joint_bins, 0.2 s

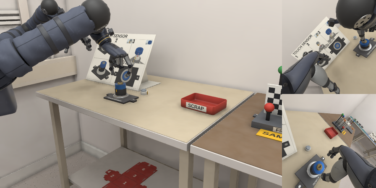R joints 117 14 -109 90 87 -103 128, 552 -87 973, 0 0 -100, 51 -86 0, 61, tips 15 9 125, 24 85 125, 6 85 125, -10 40 66, -21 39 60. L joints 105 45 -69 123 79 -102 74, 458 144 1062, 0 0 -100, -100 0 0, 96, tips 15 12 123, 21 -106 124, 4 -106 125, -13 -107 122, -28 -104 102. Torso joints 577. Base. Camera 30 -1017 1209, 53 79 -30, 82 -57 -3

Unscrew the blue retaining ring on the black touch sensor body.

126 124 128 124 128 128 128 163 128 128 128 128 128 128 128 128 128 128 128 128 128 128 128 128 128 128 128 128 128 128 255 128 128 128 128 128 128 128 128 128 128 128 128 128 128 128 128 128 128 128
